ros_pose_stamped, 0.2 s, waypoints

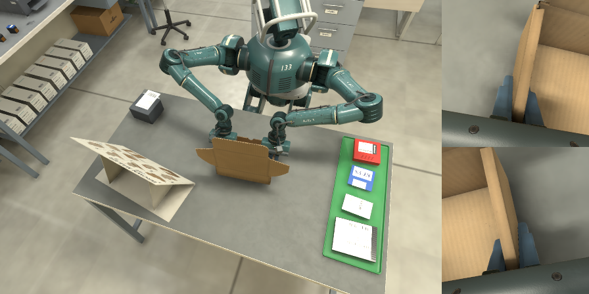R 481 -106 26, 43 4 -90, 9 -100 0, 9. L 462 113 32, 44 5 -90, 10 -99 -1, 9. Base. Camera 1047 215 1059, -49 -28 -83, -37 93 -9
right_pose: {position: {x: 0.4813, y: -0.1063, z: 0.0262}, orientation: {x: -0.975, y: -0.045, z: -0.219, w: 0.009}}
right_gripper: {position: 0.0094}
left_pose: {position: {x: 0.4623, y: 0.1128, z: 0.0319}, orientation: {x: -0.972, y: -0.050, z: -0.228, w: 0.015}}
left_gripper: {position: 0.0088}
base: {forward: 0.0000, left: 0.0000, turn_left: 0.000}

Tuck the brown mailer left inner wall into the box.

right_pose: {position: {x: 0.4824, y: -0.1043, z: 0.0125}, orientation: {x: -0.974, y: -0.039, z: -0.224, w: 0.008}}
right_gripper: {position: 0.0063}
left_pose: {position: {x: 0.4621, y: 0.1093, z: 0.0109}, orientation: {x: -0.973, y: -0.045, z: -0.224, w: 0.015}}
left_gripper: {position: 0.0063}
base: {forward: 0.0000, left: -0.0002, turn_left: -0.001}
